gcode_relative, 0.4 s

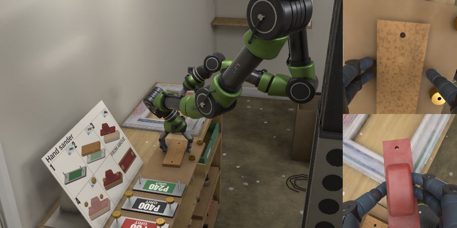R 448 -311 1023, 25 -40 -88, -84 -54 1, 26, tips 0 -21 144, 12 21 146, -12 22 146. L 456 -116 894, 0 -9 -100, -100 -7 0, 80, tips 0 49 146, 12 -48 147, -12 -48 147. Base. Camera 36 1272 1781, 27 -85 -45, -96 -29 -3

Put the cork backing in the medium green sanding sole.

T1 G91 G1 X0.0 Y0.0 Z0.0 A0.0 B0.0 C0.0 S11.3
T2 G91 G1 X0.1 Y0.2 Z-7.4 A0.0 B0.0 C0.0 S80.4
